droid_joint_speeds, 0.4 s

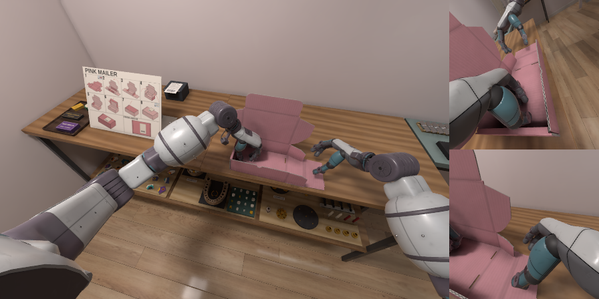R joints 31 41 -15 108 52 -57 32, 693 -241 59, 7 51 -86, 100 0 8, 81, tips 22 3 154, 30 111 155, 6 99 155. L joints 54 29 -42 99 62 -76 -28, 667 45 23, -1 5 -100, -32 95 5, 25, tips 22 -35 153, 30 -79 153, 6 -81 154. Torso joints 516. Base. Head 14 49. Camera 162 18 636, 64 16 -75, 25 -97 0

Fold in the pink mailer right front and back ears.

[0.01, -0.01, -0.01, 0.00, -0.01, -0.01, 0.01, 0.47, 0.000, 0.027, 0.000, 0.000, -0.017, 0.000, 0.000, 0.000, 0.000, 0.00, 0.00, 0.00, 0.00, 0.00, 0.00, 0.00, 0.71, 0.000, 0.000, 0.000, -0.001, -0.005, 0.003, 0.000, -0.003, 0.000, 0.000, 0.000, 0.000, 0.000, 0.00, 0.00]
